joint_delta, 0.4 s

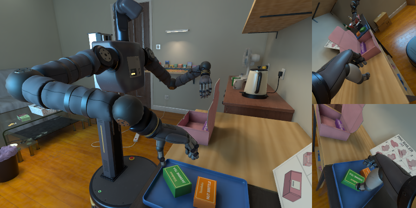R joints 27 80 -36 96 115 -46 -49, 508 -399 851, 13 13 -98, 70 69 18, 70, tips 15 4 124, 21 89 126, 4 89 126, -13 90 122, -28 91 108. L joints 25 41 -6 106 89 -93 -55, 475 240 882, 11 -16 -98, -11 98 -17, 28, tips 15 -25 124, 21 -69 125, 4 -68 125, -12 -69 121, -27 -71 109. Torso joints 620. Base. Camera 631 -799 1154, -41 86 -31, 91 43 -1

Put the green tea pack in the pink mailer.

R466451485456486525449503t500499500i500502500m500502500r500502500l501500500 L499500501501500500500501t500500500i500500500r500500500l500500500 B500500500
